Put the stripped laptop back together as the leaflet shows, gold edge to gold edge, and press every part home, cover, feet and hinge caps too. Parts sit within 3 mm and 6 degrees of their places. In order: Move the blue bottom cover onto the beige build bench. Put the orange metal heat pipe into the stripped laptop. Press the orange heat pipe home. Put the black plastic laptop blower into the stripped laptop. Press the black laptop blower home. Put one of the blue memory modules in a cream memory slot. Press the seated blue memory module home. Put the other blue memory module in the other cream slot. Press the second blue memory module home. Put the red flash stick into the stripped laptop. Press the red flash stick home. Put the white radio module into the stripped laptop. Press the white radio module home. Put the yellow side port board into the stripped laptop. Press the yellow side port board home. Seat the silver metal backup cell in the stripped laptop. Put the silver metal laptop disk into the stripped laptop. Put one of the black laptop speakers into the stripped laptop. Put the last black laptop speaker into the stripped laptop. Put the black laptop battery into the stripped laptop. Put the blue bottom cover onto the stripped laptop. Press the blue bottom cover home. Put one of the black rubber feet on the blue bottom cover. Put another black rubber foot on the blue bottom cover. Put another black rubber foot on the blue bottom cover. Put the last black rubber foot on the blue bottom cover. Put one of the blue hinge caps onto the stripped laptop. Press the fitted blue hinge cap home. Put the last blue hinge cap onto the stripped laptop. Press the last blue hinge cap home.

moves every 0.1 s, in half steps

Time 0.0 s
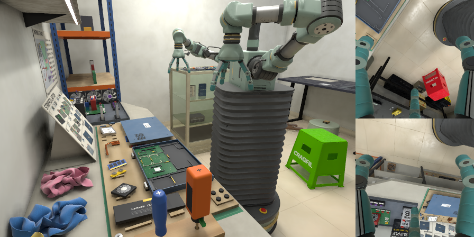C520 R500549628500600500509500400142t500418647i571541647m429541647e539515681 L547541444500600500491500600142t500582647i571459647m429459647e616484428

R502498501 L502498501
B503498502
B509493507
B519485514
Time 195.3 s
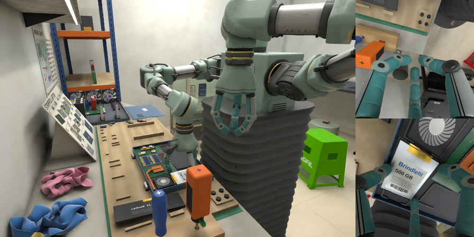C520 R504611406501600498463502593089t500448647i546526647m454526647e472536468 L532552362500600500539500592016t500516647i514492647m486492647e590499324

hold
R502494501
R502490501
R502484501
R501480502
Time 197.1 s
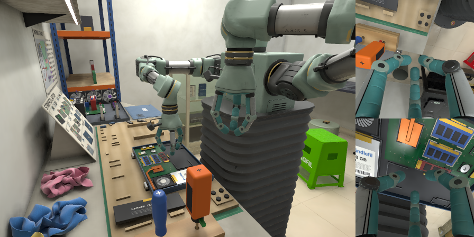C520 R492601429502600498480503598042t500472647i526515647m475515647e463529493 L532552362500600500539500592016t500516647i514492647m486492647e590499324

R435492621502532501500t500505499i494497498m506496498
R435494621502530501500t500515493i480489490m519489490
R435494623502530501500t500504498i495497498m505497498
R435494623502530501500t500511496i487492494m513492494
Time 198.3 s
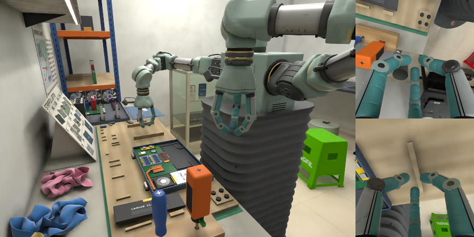C520 R456599493501600499538501593022t500481647i517510647m484510647e476527558 L532552362500600500539500592016t500516647i514492647m486492647e590499324

R435492621502532501500
R435492621502530501500
R433492620502530501500
R433492620502530501500
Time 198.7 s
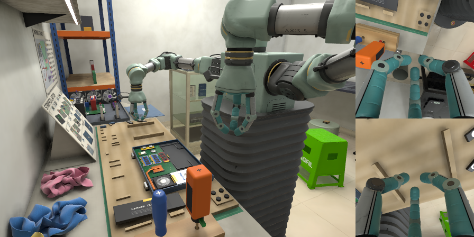C520 R444598514501600499554500584023t500480647i517510647m484510647e484528570 L532552362500600500539500592016t500516647i514492647m486492647e590499324

R435494621502532501500
R435494621502532501500
R437492617502530501500
R440492612502528501500
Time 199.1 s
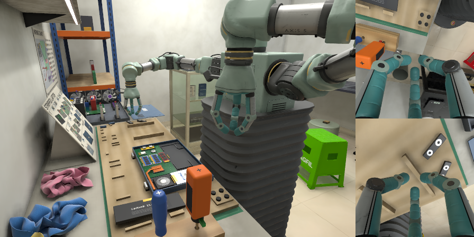C520 R433597534501600499569500573023t500480647i517510647m484510647e489528575 L532552362500600500539500592016t500516647i514492647m486492647e590499324

R450492594501524502500
R462494572501518502500
R479494542
R492496519502504501500
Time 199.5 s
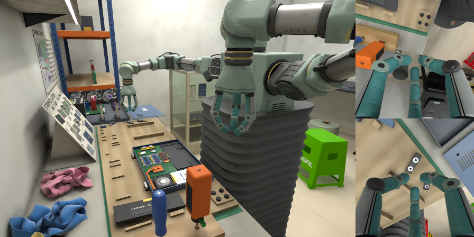C520 R426596546500600499575500566023t500480647i517510647m484510647e490529576 L532552363500600500539500592016t500516647i514492647m486492647e590499324

hold
hold
hold
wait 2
R503496497
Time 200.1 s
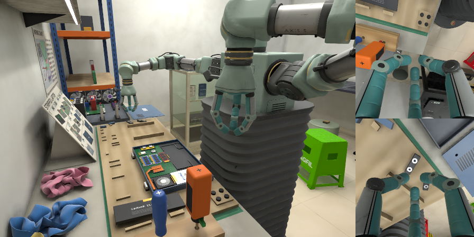C520 R426596547501600500576500565023t500480647i517510647m484510647e490529576 L532552362500600500539500592016t500516647i514492647m486492647e590499324

R504496495
hold
hold
hold
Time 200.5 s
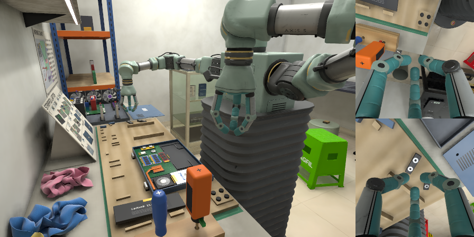C520 R426596546500600500576500565023t500480647i517510647m484510647e490529575 L532552362500600500539500592016t500516647i514492647m486492647e590499324

R502514501
R502532501500502500500
R500554500
R500564500499502502500e488518492
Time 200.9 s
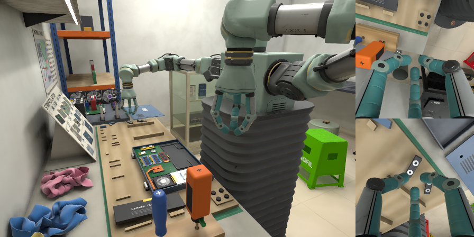C520 R426601546501600500576499565023t500480647i517510647m484510647e489530575 L532552362500600500539500592016t500516647i514492647m486492647e590499324

R500564500e490516491
R502554501
R504538501
R504526501
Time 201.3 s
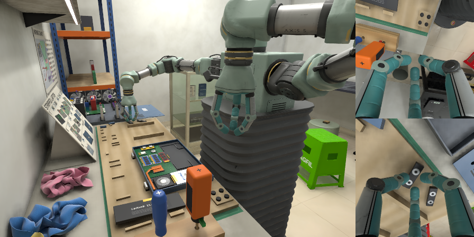C520 R426612546500600500576500565023t500480647i517510647m484510647e488533574 L532552362500600500539500592016t500516647i514492647m486492647e590499324

R502514501
hold
hold
hold
Rt500504500i496497500m504497500
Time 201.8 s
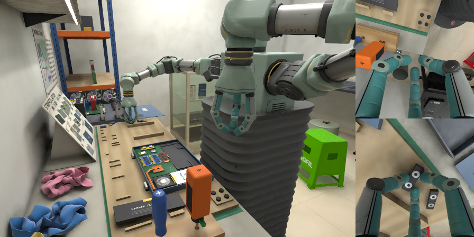C520 R426614546500600500576500565022t500481647i517510647m484510647e488534574 L532552362500600500539500592016t500516647i514492647m486492647e590499324

R504500499t500505500i495497500m505497500
R504504499t500499500i495497500
R502508499t500499499i494496499m506496499
R502510501i494496499m506496499
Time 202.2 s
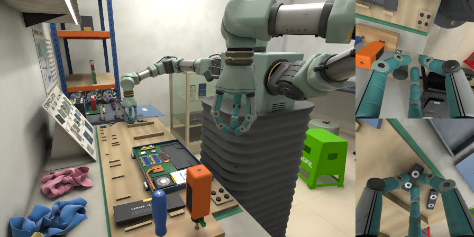C520 R426614546500600500576500565016t500481647i512508648m488508647e488534574 L532552362500600500539500592016t500516647i514492647m486492647e590499324

Ri494496499
R502506501t500500501i494496499m506496499
Ri494495499m506495499
Ri494495499m506495499
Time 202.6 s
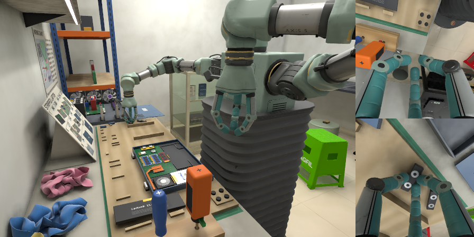C520 R426614546499600500576501564013t500479647i509507649m491507648e488534574 L532552362500600500539500592016t500516647i514492647m486492647e590499324

R502508501t500503499i495495497m505495497
Rt500507497i491493494m508493494
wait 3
R504484499
R506460495501498498500
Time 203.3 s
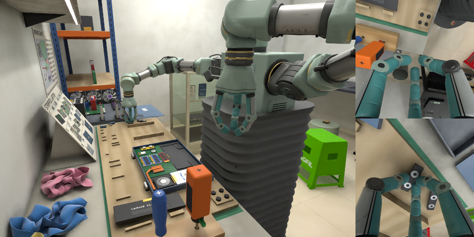C520 R426614546499600500576501565010t500480646i507507648m493507647e488534574 L532552362500600500539500592016t500516647i514492647m486492647e590499324

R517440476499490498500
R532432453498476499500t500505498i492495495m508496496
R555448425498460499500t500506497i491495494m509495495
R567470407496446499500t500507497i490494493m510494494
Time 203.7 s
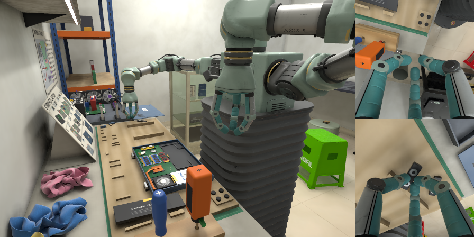C520 R430604539500600499568501573005t500482646i506504646m494504646e490531576 L532552363500600500539500592016t500516647i514492647m486492647e590499324

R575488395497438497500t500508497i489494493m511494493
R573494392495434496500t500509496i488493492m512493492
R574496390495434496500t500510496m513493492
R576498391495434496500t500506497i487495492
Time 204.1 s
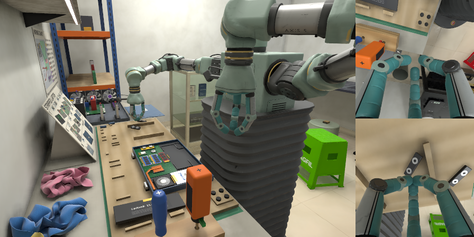C520 R442603521502600497537502593000t500488644i506500645m494500645e488530574 L532552362500600500539500592016t500516647i514492647m486492647e590499324

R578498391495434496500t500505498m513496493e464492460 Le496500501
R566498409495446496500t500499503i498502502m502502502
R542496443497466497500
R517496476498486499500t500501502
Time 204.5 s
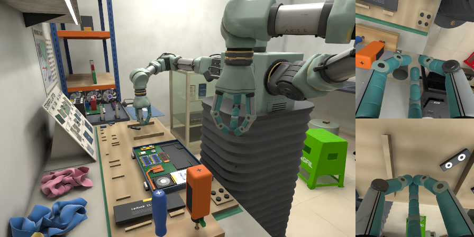C520 R453603505505600496504504600002t500487646i507502648m494502648e483529568 L532552362500600500539500592016t500516647i514492647m486492647e590499324

R505498497t500504501i497500499
Rt500505500
R502496501500500500500t500503499i501502498m499502498
R502480499501500502500t500493499i508506498m492506498
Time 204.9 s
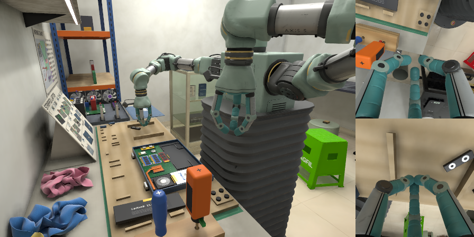C520 R454603505505600496503504600001t500490647i507503648m493503648e483529568 L532552362500600500539500592016t500516647i514492647m486492647e590499324

R502458499505500506500t500490500i510506499m490506499
R502444499506500508500m491505500
R502440501506500508500t500496500
R504454501505500506500
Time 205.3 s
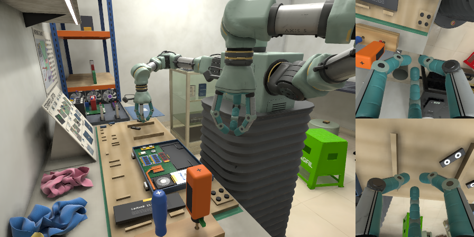C520 R454597504502600498503502600021t500481647i516509647m484509646e483526568 L532552362500600500539500592016t500516647i514492647m486492647e590499324

R502472501
hold
hold
hold
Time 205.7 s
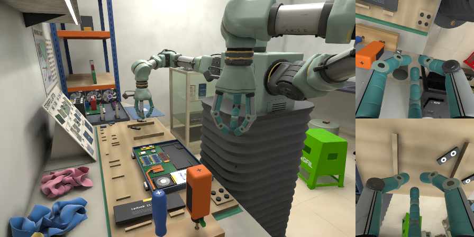C520 R454592504500600500503500600023t500480647i517509647m483510647e483524568 L532552362500600500539500592016t500516647i514492647m486492647e590499324

hold
hold
hold
R501498502
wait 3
R498498520500504500500
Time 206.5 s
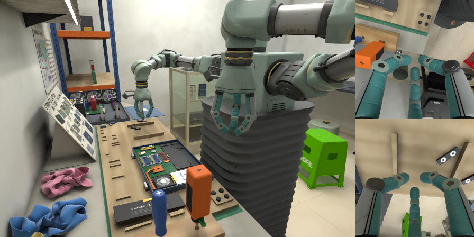C520 R454593505500600500503500600023t500480647i517509647m483510647e483524568 L532552362500600500539500592016t500516647i514492647m486492647e590499324

R494500542500510500500
R487502573499516502500
R481504592499522502500
R477506608500526500500
